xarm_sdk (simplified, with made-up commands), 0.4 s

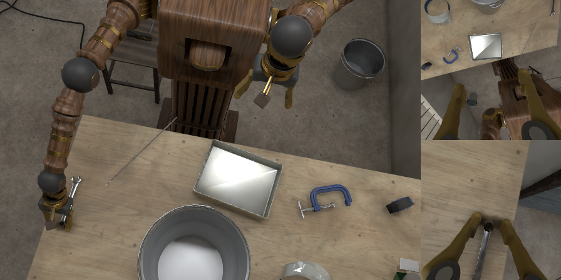R 690 -349 20, 41 -1 -91, -2 -100 0, 38. L 404 150 525, 0 0 -100, 0 -100 0, 100. Camera 853 28 1253, -40 3 -92, -16 98 10
right.set_servo_cartesian([690.0, -348.9, 19.8, -179.7, -24.1, -1.4])
right.set_gripper_position(327)
left.set_servo_cartesian([404.2, 150.2, 525.3, -179.9, 0.1, 0.0])
left.set_gripper_position(850)

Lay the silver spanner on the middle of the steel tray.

right.set_servo_cartesian([690.6, -349.0, 19.2, -179.7, -24.1, -1.4])
left.set_servo_cartesian([404.1, 150.1, 524.2, -179.9, 0.0, 0.0])
